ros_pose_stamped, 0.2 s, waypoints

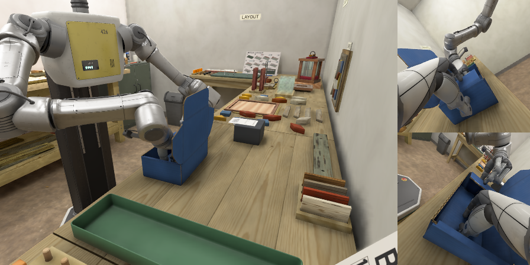R 594 -103 6, -1 5 -100, -21 98 5, 7, tips 17 34 122, 18 67 123, 7 47 80, -11 44 72. L 563 24 67, 11 -56 -82, -17 80 -57, 29, tips 15 -20 122, 16 -83 123, 7 -47 81, -11 -44 71. Base. Camera 1046 -610 407, -52 77 -37, 83 56 0
right_pose: {position: {x: 0.5937, y: -0.1028, z: 0.0056}, orientation: {x: 0.105, y: -0.994, z: -0.023, w: 0.001}}
right_gripper: {position: 0.0072}
right_thumb: {thumb_x: 0.0170, thumb_y: 0.0339, thumb_z: 0.1216}
right_index: {index_x: 0.0182, index_y: 0.0673, index_z: 0.1231}
right_middle: {middle_x: 0.0068, middle_y: 0.0473, middle_z: 0.0801}
right_ring: {ring_x: -0.0106, ring_y: 0.0435, ring_z: 0.0716}
left_pose: {position: {x: 0.5628, y: 0.0236, z: 0.0670}, orientation: {x: -0.097, y: 0.950, z: -0.297, w: 0.027}}
left_gripper: {position: 0.0286}
left_thumb: {thumb_x: 0.0147, thumb_y: -0.0200, thumb_z: 0.1222}
left_index: {index_x: 0.0163, index_y: -0.0826, index_z: 0.1234}
left_middle: {middle_x: 0.0067, middle_y: -0.0470, middle_z: 0.0808}
left_ring: {ring_x: -0.0107, ring_y: -0.0436, ring_z: 0.0711}
base: {forward: 0.0000, left: 0.0000, turn_left: 0.000}

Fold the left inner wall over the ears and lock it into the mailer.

right_pose: {position: {x: 0.5904, y: -0.1007, z: -0.0095}, orientation: {x: 0.105, y: -0.994, z: -0.026, w: 0.005}}
right_gripper: {position: 0.0103}
right_thumb: {thumb_x: 0.0159, thumb_y: 0.0329, thumb_z: 0.1251}
right_index: {index_x: 0.0162, index_y: 0.0722, index_z: 0.1265}
right_middle: {middle_x: 0.0068, middle_y: 0.0473, middle_z: 0.0802}
right_ring: {ring_x: -0.0106, ring_y: 0.0435, ring_z: 0.0711}
left_pose: {position: {x: 0.5649, y: 0.0196, z: 0.0566}, orientation: {x: -0.103, y: 0.987, z: -0.126, w: 0.012}}
left_thumb: {thumb_x: 0.0149, thumb_y: -0.0207, thumb_z: 0.1222}
left_index: {index_x: 0.0159, index_y: -0.0830, index_z: 0.1239}
left_middle: {middle_x: 0.0064, middle_y: -0.0474, middle_z: 0.0800}
left_ring: {ring_x: -0.0107, ring_y: -0.0441, ring_z: 0.0697}
base: {forward: -0.0001, left: 0.0001, turn_left: 0.001}
